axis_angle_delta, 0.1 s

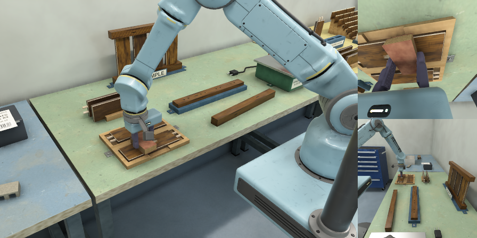R 452 341 40, 0 0 -100, -6 100 0, 41. Base. Camera -206 688 592, 67 -51 -53, -59 -81 2

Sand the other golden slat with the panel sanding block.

position: 0.0 -3.6 -0.2; rotation: 0.12 0.96 -0.24 0.2; gripper: 3.1
base: 0.0 0.0 0.0
